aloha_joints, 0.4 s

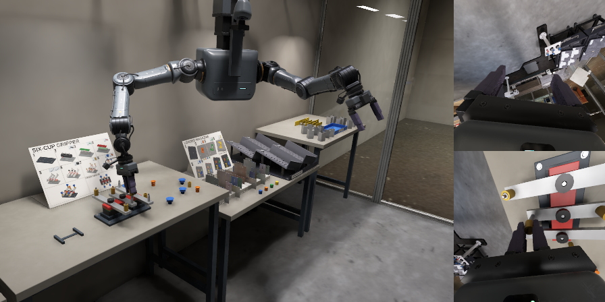R joints 34 80 -64 79 -48 6 -34, 401 -590 988, 21 13 -97, -84 -49 -24, 17. L joints 78 8 -22 37 -18 -87 21, 807 307 1357, 43 37 -83, -9 93 36, 94. Torso joints 632. Base. Camera 1877 -743 1658, -88 36 -31, 36 93 5
[1.358, 0.142, -0.388, 0.650, -0.315, -1.524, 0.365, 1.00, 0.590, 1.396, -1.109, 1.371, -0.841, 0.097, -0.596, 0.19, 0.632, 0.000, 0.000, 0.000]

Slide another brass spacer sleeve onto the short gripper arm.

[1.358, 0.142, -0.388, 0.650, -0.315, -1.524, 0.365, 1.00, 0.654, 1.317, -1.116, 1.299, -0.972, 0.010, -0.618, 0.00, 0.632, 0.000, 0.000, 0.000]
